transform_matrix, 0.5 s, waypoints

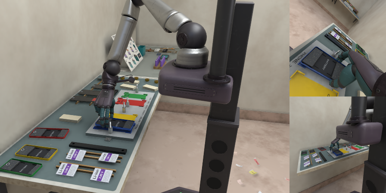R 382 106 42, 0 1 -100, -14 99 1, 70, tips 15 4 124, 23 89 125, 7 89 125, -10 43 56, -22 41 51. Base. Camera -99 981 573, 31 -87 -39, -94 -34 1
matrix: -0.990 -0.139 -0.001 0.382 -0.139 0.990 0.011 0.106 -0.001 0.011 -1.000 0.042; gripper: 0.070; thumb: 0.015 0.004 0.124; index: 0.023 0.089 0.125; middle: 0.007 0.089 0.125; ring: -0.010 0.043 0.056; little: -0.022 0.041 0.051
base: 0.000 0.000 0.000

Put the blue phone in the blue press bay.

matrix: -0.989 -0.148 -0.002 0.383 -0.148 0.989 0.011 0.107 0.000 0.011 -1.000 0.029; gripper: 0.055; thumb: 0.016 0.024 0.124; index: 0.023 0.079 0.125; middle: 0.007 0.080 0.125; ring: -0.011 0.043 0.056; little: -0.021 0.041 0.051
